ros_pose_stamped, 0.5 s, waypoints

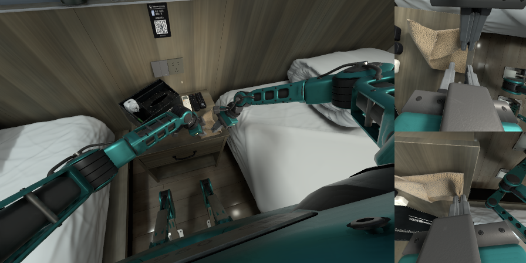R 464 -207 50, 5 47 -88, -97 -19 -15, 4. L 467 -143 55, 15 -45 -88, -99 -1 -17, 25. Camera 110 -19 591, 55 -15 -82, -26 -96 0
right_pose: {position: {x: 0.4643, y: -0.2070, z: 0.0496}, orientation: {x: -0.759, y: 0.603, z: 0.132, w: 0.205}}
right_gripper: {position: 0.0037}
left_pose: {position: {x: 0.4675, y: -0.1429, z: 0.0546}, orientation: {x: 0.675, y: -0.695, z: 0.223, w: 0.106}}
left_gripper: {position: 0.0252}

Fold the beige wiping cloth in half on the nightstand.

right_pose: {position: {x: 0.4643, y: -0.2069, z: 0.0495}, orientation: {x: -0.759, y: 0.603, z: 0.132, w: 0.205}}
right_gripper: {position: 0.0053}
left_pose: {position: {x: 0.4664, y: -0.1466, z: 0.0507}, orientation: {x: 0.681, y: -0.686, z: 0.226, w: 0.119}}
